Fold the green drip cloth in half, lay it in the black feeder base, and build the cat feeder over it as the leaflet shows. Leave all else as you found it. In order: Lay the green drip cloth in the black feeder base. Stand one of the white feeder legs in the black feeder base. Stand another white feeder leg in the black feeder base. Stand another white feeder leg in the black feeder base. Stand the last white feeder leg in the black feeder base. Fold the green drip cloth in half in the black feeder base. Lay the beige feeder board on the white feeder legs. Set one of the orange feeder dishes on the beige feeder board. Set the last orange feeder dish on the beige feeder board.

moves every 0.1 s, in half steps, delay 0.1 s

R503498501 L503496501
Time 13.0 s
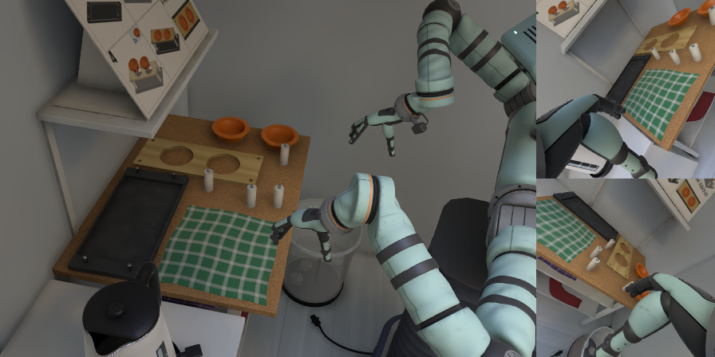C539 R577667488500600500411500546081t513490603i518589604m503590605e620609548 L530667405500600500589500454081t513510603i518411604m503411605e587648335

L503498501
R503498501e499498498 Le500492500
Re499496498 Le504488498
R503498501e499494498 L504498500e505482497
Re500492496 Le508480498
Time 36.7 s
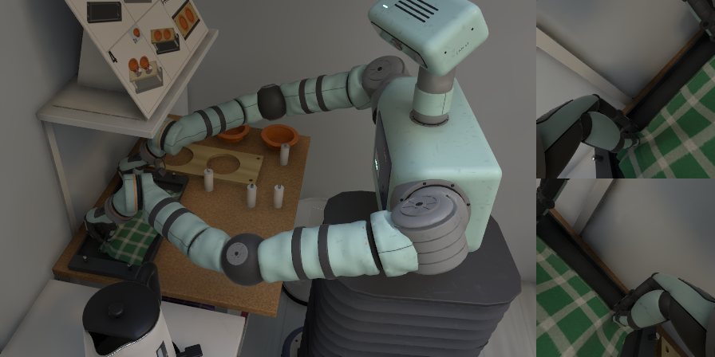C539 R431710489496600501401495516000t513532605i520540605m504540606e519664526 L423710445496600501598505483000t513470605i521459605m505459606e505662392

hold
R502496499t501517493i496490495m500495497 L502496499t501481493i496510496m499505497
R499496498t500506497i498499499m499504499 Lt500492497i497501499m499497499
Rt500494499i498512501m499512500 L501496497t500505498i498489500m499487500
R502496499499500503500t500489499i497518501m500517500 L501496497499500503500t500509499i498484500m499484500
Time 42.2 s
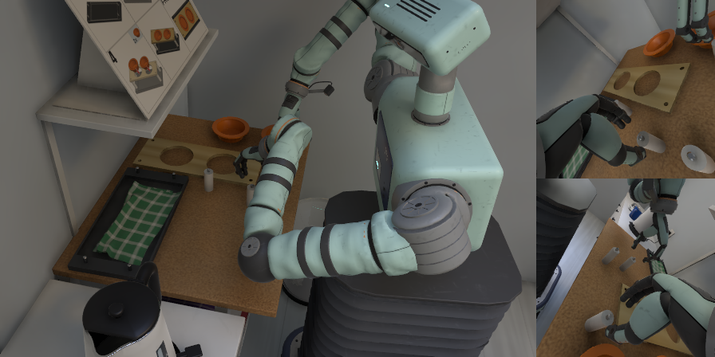C539 R530693530500600500445500417040t513513604i517565605m503566605e589597567 L507693484500600500583500444040t513487604i518435605m504434605e512670401

R502526499t500506500i500494500m500495500 L504528498t500494500i500506500m500505500
R502542499t500512500i500489500m500489500 L502542499t500489500i500511500m500510500
R502544499t500512500i500488500m500488500 L501542497t500488500i500512500m500511500
R502530499t500502500i500498500m500499500 L501532497t500495500i500503500m500505501
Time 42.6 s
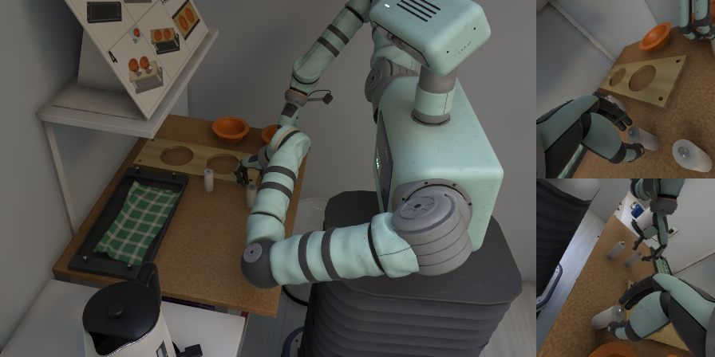C539 R530700530500600500445500417025t513520604i517558606m503559605e587602570 L507700484500600500583500444026t513480604i518442605m504441605e513673399

R502514499t500505499i500496499m500499499 L504516498t500496499i500503499m500501500
R504504498t501509498i500494498m500499499 L503504496t501493498i500505498m500500499
Rt501510497i500493498m500497499 Lt501491498i500507498m500501499
Rt501509498i500492498m500497500
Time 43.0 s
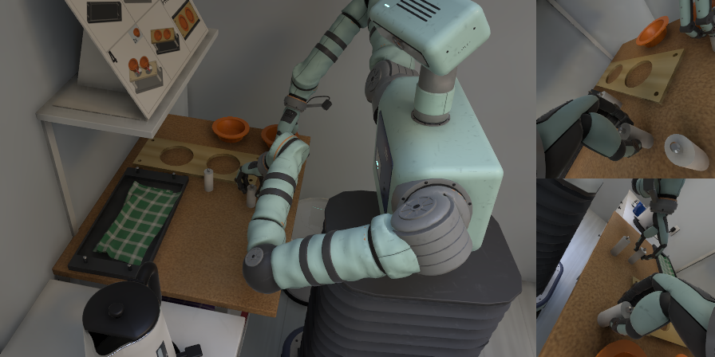C539 R530704530500600500445500417019t513524604i518556605m503556605e585606572 L507704484500600500583500444019t513476604i518444605m504444605e514675398

Lt501492498i499508499m500502500
Rm500497499 Lt501492498i499508498m500503499
Rt501509498 Lt501491498i499509498
hold
